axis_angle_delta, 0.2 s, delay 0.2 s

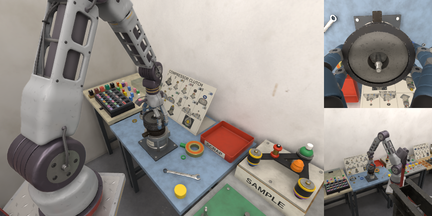R 655 -204 186, 0 1 -100, 76 65 1, 108, tips 19 -61 148, 18 62 147, -18 62 147, -18 -60 147. Base. Camera -16 -313 709, 82 9 -56, 7 -100 -6

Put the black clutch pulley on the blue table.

position: 0.4 0.6 7.1; rotation: -0.24 -0.97 0.05 0.2; gripper: 9.3; thumb: -0.1 4.0 -0.2; index: 0.0 -6.2 -0.9; middle: 0.0 -6.1 -0.9; ring: 0.0 6.0 -1.0
